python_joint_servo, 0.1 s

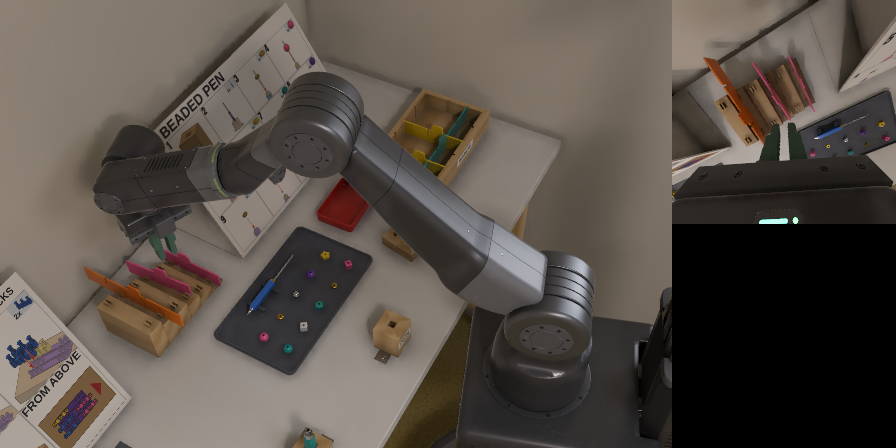R joints 2 54 58 0 68 40, 694 -87 919, 0 0 -100, -67 -75 0, 11. Torso joints 446. Base. Camera 143 755 2069, 18 -62 -76, -98 -21 -6
arm.servo_j([0.034, 0.937, 1.005, -0.002, 1.195, 0.696])
arm.gripper.move(0.011)
torso.move(0.446)
base.move(0.000, 0.000, 0.000)

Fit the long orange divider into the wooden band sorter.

arm.servo_j([-0.021, 1.008, 0.871, -0.002, 1.260, 0.498])
